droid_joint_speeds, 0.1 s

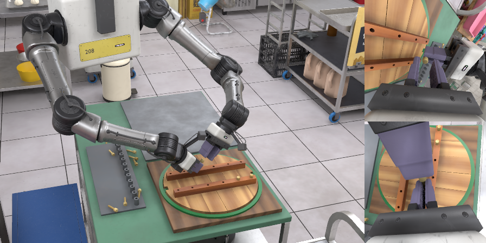R joints 64 9 -91 65 103 -40 -51, 560 113 985, 0 70 -71, 100 0 0, 6. L joints 45 36 -53 84 88 -70 29, 560 155 1022, 0 -64 -77, 0 -77 64, 24. Torso joints 594. Base. Camera 1705 -666 1982, -73 46 -51, 52 85 1

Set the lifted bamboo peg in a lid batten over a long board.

[0.00, 0.02, 0.00, 0.02, 0.00, 0.00, 0.01, 0.99, -0.05, -0.15, -0.06, -0.10, -0.11, 0.11, 0.00, 0.74, -0.001, 0.000, 0.000, 0.00]
